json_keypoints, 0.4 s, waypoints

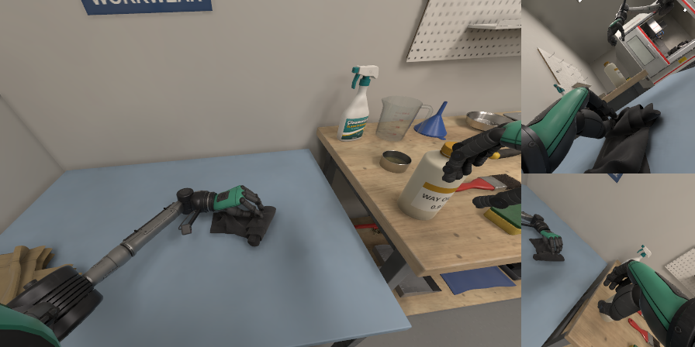R 411 -213 1112, 21 15 -97, 79 55 26, 30, tips 15 24 124, 21 69 125, 4 69 125, -13 70 122, -28 72 109. L 509 133 840, 15 -78 -61, -12 59 -80, 0, tips 15 -40 124, 24 -52 126, 4 -49 125, -12 -47 122, -28 -49 110. Base. Head 14 33. Camera 137 22 1316, 75 20 -63, 24 -97 -3
{"right": {"points": [385.0, -231.1, 1227.9, 390.8, -227.0, 1105.5, 430.5, -199.4, 1118.6], "thumb": [15.1, 24.1, 124.1], "index": [20.8, 69.1, 125.1], "middle": [4.1, 69.2, 125.0], "ring": [-12.6, 69.7, 122.0], "little": [-27.6, 72.4, 109.4]}, "left": {"points": [490.7, 226.5, 912.9, 507.4, 138.7, 832.2, 509.9, 126.8, 848.1], "thumb": [15.1, -39.8, 124.0], "index": [24.3, -52.1, 126.3], "middle": [4.1, -48.7, 124.9], "ring": [-12.4, -47.0, 121.8], "little": [-28.0, -48.6, 109.6]}, "base": [0.0, 0.0, 0.000], "head": [0.244, 0.574]}

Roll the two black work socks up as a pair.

{"right": {"points": [384.9, -230.9, 1228.3, 390.6, -227.4, 1105.8, 431.0, -199.2, 1119.1], "thumb": [15.0, 23.7, 124.4], "index": [20.8, 69.8, 125.2], "middle": [4.1, 69.8, 125.3], "little": [-27.4, 73.0, 109.4]}, "left": {"points": [485.3, 231.5, 911.8, 506.6, 144.1, 831.7, 509.7, 132.5, 847.6], "thumb": [17.5, -59.3, 115.5], "index": [20.1, -37.5, 120.4], "middle": [4.4, -44.1, 122.2], "ring": [-12.5, -47.7, 121.8], "little": [-27.7, -49.3, 109.6]}, "base": [0.2, -0.1, -0.001], "head": [0.237, 0.576]}
